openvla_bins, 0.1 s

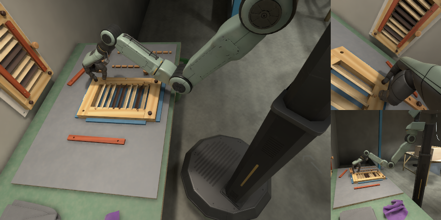R -332 -167 990, 4 57 82, -99 -7 10, 14, tips 19 33 149, 20 79 150, 8 52 89, -13 48 80. Base. Camera 746, -10 -58 -81

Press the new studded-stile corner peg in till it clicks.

124 120 122 128 128 128 34 128 128 128 128 128 128 128 128 128 128 128 128 128 128 128
